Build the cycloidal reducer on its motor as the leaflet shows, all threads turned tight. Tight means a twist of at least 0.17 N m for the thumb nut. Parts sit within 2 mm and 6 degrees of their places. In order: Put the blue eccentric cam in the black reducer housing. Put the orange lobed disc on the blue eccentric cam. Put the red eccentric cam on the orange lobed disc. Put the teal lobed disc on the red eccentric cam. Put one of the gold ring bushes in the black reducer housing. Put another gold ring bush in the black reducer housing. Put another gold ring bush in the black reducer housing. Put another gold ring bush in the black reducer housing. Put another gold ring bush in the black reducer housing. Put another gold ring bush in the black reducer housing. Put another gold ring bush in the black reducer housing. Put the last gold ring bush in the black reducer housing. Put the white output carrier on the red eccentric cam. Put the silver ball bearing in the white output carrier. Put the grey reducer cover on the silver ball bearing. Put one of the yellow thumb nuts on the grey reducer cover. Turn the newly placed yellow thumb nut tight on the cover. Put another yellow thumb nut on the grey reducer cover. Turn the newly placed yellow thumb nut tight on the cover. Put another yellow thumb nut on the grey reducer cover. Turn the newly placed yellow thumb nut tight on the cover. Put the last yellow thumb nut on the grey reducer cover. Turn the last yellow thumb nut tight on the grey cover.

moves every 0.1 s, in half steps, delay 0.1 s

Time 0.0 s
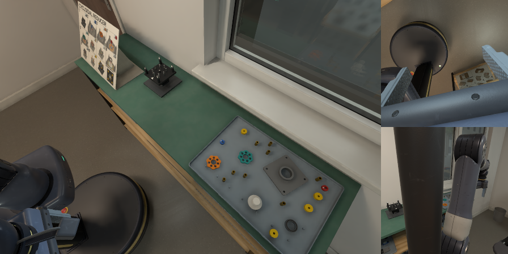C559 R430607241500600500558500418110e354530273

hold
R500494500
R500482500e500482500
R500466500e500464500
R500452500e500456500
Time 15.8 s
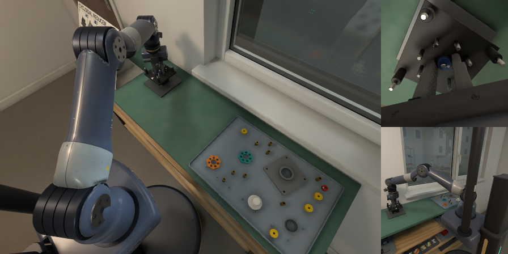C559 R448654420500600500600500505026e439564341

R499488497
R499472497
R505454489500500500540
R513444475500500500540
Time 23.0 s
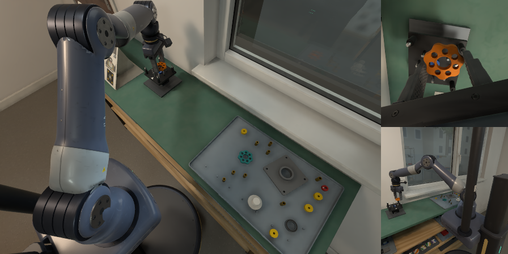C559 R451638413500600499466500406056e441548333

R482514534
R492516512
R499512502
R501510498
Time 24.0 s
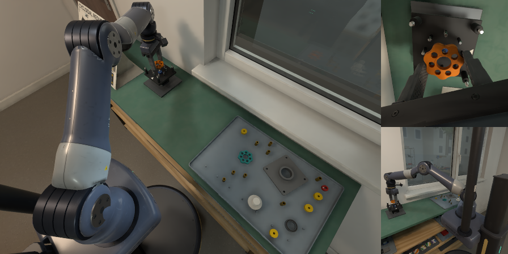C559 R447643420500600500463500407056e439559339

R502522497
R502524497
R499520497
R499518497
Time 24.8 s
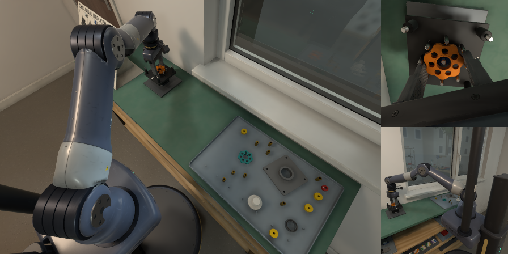C559 R448651420500600500463500407056e439563341

R499512497
hold
R499502497
hold
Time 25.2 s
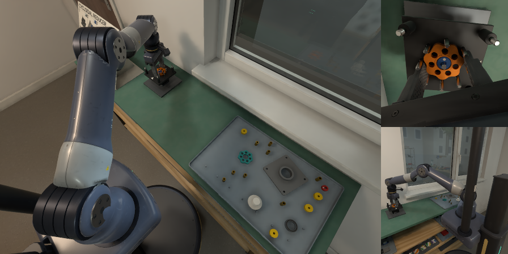C559 R448654420500600500462500407056e439564341

hold
R498498499500500500516
hold
hold
R499498497
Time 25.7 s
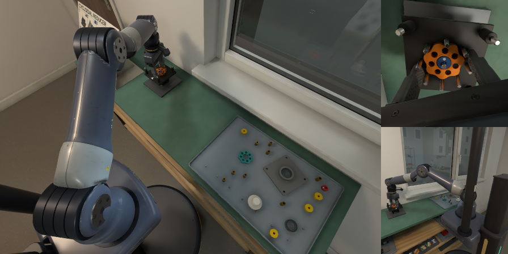C559 R447654420500600500463500407072e439564341

R502488497
R502472497
R505454493500500500460
R513444485500500500460
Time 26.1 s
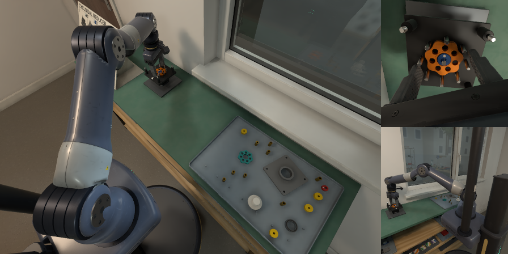C559 R448650420500600500463500407072e439563341

R537450465501498498460
R566464436501494498463
R588482418498488499500
R597496409498484499500
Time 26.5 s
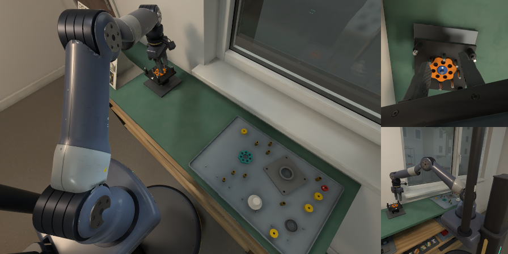C559 R458641411501600500466500406040e443552334

R596506410498484496500
R597506409498484496500
R597508409498482496500
R598508410501482496500
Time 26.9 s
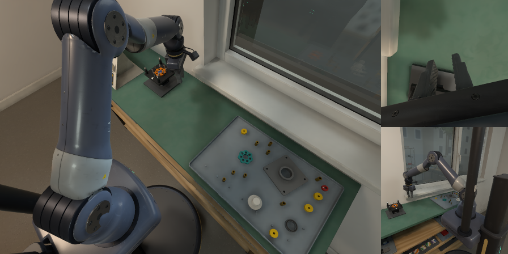C559 R480643391503600499478500403025e452541324

R597508412501482496500
R597506409498482496500
R596506410498482496500
R597508412499484497500
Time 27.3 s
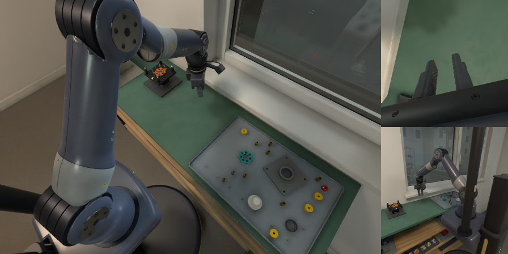C559 R501645372506600500492500400025e462536315

R597508412501484496500
R596508410499482494500
R595508412498482496500
R597508412499484497500
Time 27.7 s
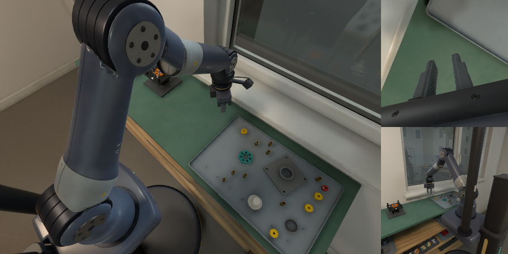C559 R522647353508600501505500400025e472534305

R598508410501484496500
R595508412501482496500
R595508412501482496500
R597508412501482496500
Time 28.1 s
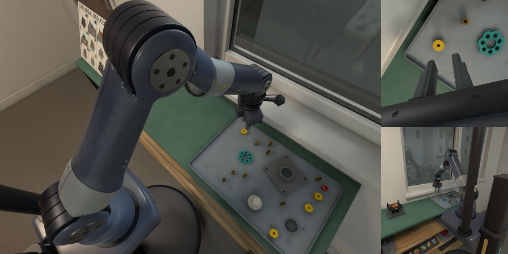C559 R544649334510599502518501402025e483536296

R597506412501482496500
R595506412501482496500
R595508412501484496500
R596508413501484496500
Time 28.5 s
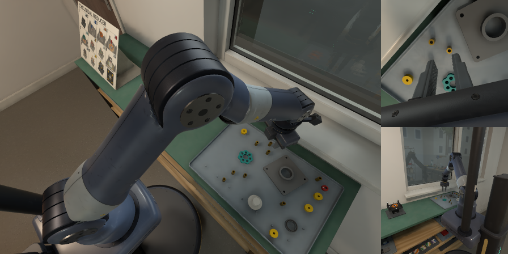C559 R565651315512599505531501405025e494541286

R596508413501482496500
R596508413501482496500
R593510414501484496500
R592512415501486496500
